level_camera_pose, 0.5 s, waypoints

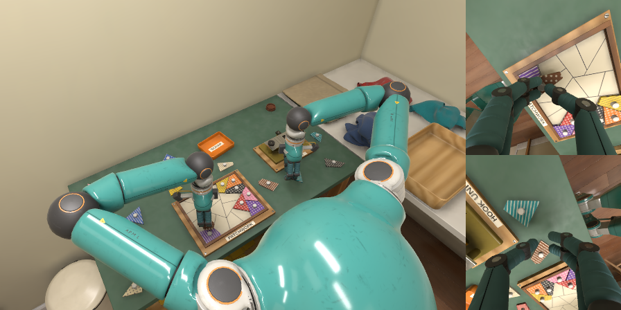R 188 809 669, -1 100 -5, 11 -5 -99, 16, tips 0 -17 145, 12 15 146, -12 16 146. L -90 809 488, 0 100 -5, -5 5 100, 4, tips 0 10 144, 12 -11 146, -12 -11 146. Base. Camera 882, -1 73 68, 100 1 0
R547702417499600495511495401016t500500500i500500500m500500500 L477702372500600495495505600004t500500500i500500500m500500500 B500500500

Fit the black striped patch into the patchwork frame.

R577703433498600495472495404016i500499500 L499704382502600495461505592000t500496498i500505498m500503499
